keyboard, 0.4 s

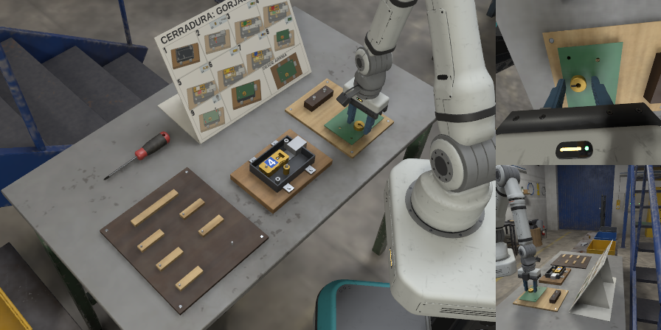R 296 1097 1013, 0 100 0, -70 1 71, 44. Base. Camera 1124, 0 78 62, 100 0 0

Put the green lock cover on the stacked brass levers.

> f1 x40
